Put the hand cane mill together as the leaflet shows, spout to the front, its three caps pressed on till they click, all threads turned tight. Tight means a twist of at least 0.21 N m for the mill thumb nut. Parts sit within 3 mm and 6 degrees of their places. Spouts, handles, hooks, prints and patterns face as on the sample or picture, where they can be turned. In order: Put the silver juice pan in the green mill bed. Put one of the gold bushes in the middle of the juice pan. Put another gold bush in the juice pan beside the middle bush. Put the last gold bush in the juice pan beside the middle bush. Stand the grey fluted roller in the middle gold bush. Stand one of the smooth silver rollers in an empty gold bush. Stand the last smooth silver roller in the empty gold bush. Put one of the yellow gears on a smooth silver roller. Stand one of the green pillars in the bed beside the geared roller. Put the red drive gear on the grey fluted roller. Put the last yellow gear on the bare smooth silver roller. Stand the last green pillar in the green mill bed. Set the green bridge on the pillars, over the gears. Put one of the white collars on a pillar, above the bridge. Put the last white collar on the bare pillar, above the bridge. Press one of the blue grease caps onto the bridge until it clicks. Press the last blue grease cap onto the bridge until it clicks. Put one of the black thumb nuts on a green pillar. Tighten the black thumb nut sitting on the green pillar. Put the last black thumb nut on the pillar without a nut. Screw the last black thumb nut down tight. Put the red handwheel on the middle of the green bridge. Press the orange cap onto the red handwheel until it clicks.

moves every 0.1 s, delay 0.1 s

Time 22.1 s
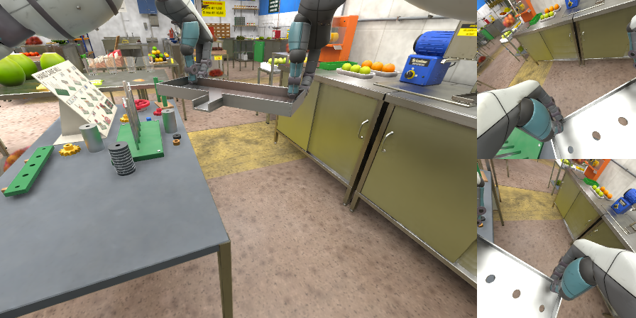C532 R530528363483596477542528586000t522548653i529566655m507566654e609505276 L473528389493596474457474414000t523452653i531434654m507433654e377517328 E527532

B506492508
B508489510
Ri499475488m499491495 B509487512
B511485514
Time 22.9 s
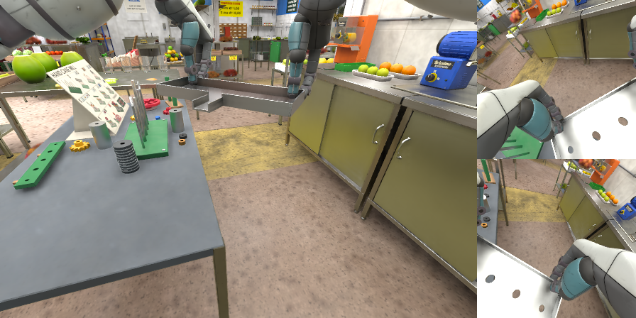C532 R531529363483596477542528586000t522549653i530566655m506567654e609505276 L473529389493596474457474414000t523452653i531434654m507433654e376517328 E527532

B519475525
Rt505538481i499475488m500492496 B520473526
B521472528
R500499499500500501500 B523470530
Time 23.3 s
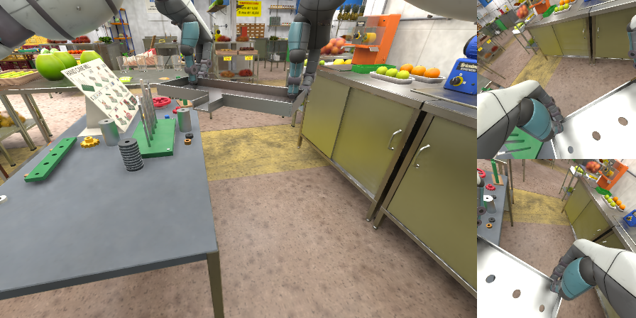C532 R530528363483596477542528586000t522549653i529566655m505567654e608505276 L473529389493596474457474414000t523452653i531434654m507433654e376517328 E527532

B524468531
Rm501493497 B525467532
B527466533
B528465535
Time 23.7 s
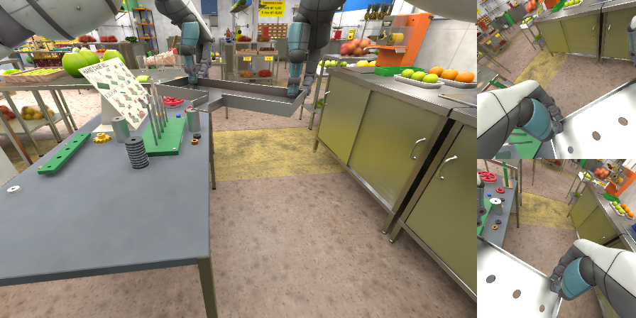C532 R530529363482596478542528587000t522549653i529566655m505567654e609505276 L473529389493596474457474414000t523452653i531434654m507433654e376517328 E527532

B528464536
B528463537
B529463537
L500498499 B530462538
